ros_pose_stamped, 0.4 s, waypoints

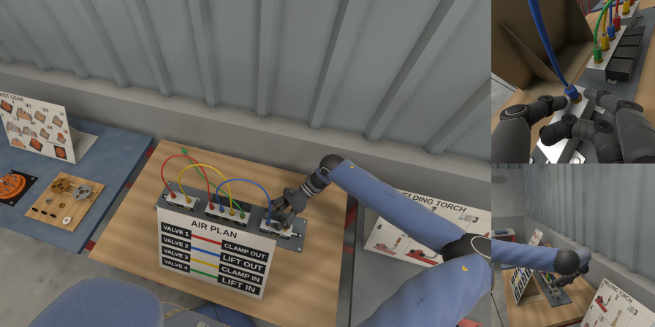R 569 -108 78, -64 50 -58, 77 50 -41, 0, tips 0 -21 169, 15 28 179, -15 -25 119. Base. Camera 195 -134 1063, 52 19 -84, 33 -94 -1
pose: {position: {x: 0.5688, y: -0.1079, z: 0.0781}, orientation: {x: -0.501, y: -0.735, z: -0.033, w: 0.456}}
gripper: {position: 0.0000}
thumb: {thumb_x: 0.0000, thumb_y: -0.0207, thumb_z: 0.1688}
index: {index_x: 0.0152, index_y: 0.0277, index_z: 0.1789}
middle: {middle_x: -0.0152, middle_y: -0.0252, middle_z: 0.1189}
base: {forward: 0.0000, left: 0.0000, turn_left: 0.000}

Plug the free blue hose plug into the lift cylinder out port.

pose: {position: {x: 0.5625, y: -0.1080, z: 0.0881}, orientation: {x: -0.478, y: -0.743, z: -0.045, w: 0.465}}
gripper: {position: 0.0041}
thumb: {thumb_x: 0.0000, thumb_y: -0.0206, thumb_z: 0.1689}
index: {index_x: 0.0152, index_y: 0.0378, index_z: 0.1773}
middle: {middle_x: -0.0152, middle_y: -0.0253, middle_z: 0.1187}
base: {forward: -0.0002, left: -0.0004, turn_left: 0.000}
